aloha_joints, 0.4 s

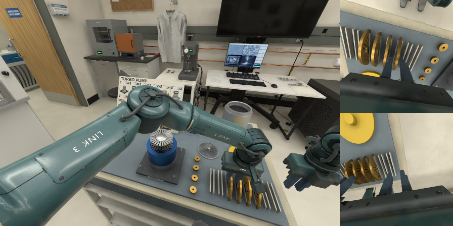R joints 89 72 -98 113 -94 81 46, 404 -333 117, 1 1 -100, -8 -100 -1, 21. L joints 95 -18 -115 67 -79 67 -101, 416 -158 76, 8 0 -100, 8 100 1, 21. Torso joints 461. Base. Head 11 34. Camera 116 18 547, 81 16 -57, 20 -98 0
[1.659, -0.318, -2.011, 1.173, -1.378, 1.168, -1.769, 0.19, 1.552, 1.248, -1.719, 1.966, -1.640, 1.405, 0.801, 0.19, 0.461, 0.000, 0.000, 0.000, 0.200, 0.601]

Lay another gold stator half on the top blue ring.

[1.604, -0.312, -1.994, 1.157, -1.438, 1.179, -1.766, 0.02, 1.549, 1.248, -1.720, 1.966, -1.643, 1.401, 0.802, 0.19, 0.463, 0.000, 0.000, 0.000, 0.200, 0.601]
